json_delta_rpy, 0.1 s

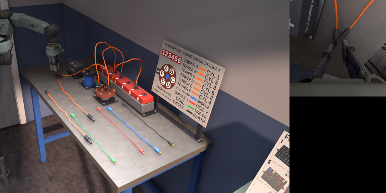R 541 23 65, 1 -1 -100, -84 -54 0, 24. Base. Camera 76 -1790 909, 47 73 -50, 86 -51 7

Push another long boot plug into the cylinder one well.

{"arm": {"position": {"x": 0.3, "y": 0.5, "z": -2.1}}}
